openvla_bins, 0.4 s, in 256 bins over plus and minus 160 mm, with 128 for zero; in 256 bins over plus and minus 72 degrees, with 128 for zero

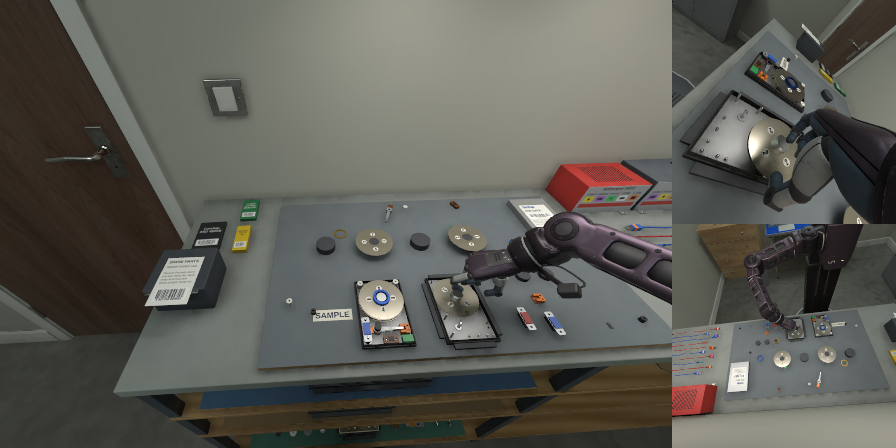R 280 142 564, 0 73 68, -98 -14 15, 25, tips 13 13 91, 14 65 91, 5 37 56, -9 35 49, -18 34 45. Base. Camera 1369, 0 -73 -68

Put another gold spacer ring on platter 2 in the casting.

128 126 126 127 128 128 80 128 128 127 127 128 128 128 128 131 128 128 130 129 128 131 128 128 128
